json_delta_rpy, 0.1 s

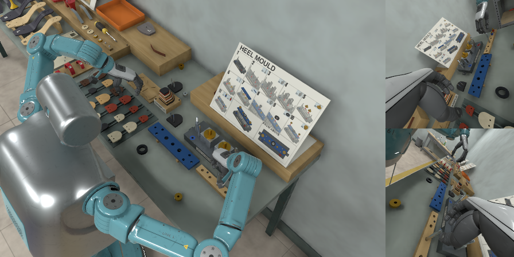R 504 -281 127, 2 8 -100, 26 96 9, 28, tips 15 25 124, 24 68 126, 7 68 125. L 441 165 223, 0 0 -100, -87 50 0, 44, tips 15 -17 124, 24 -76 125, 7 -76 125. Base. Camera 2 -719 1176, 41 48 -78, 75 -66 -1

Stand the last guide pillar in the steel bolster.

{"right": {"position": {"x": -0.1, "y": 0.1, "z": -5.1}, "grip": 0.23, "thumb": {"thumb_x": -0.1, "thumb_y": 5.1, "thumb_z": 0.0}, "index": {"index_x": 0.5, "index_y": -6.7, "index_z": 0.0}, "middle": {"middle_x": 0.0, "middle_y": -4.5, "middle_z": 0.0}}}
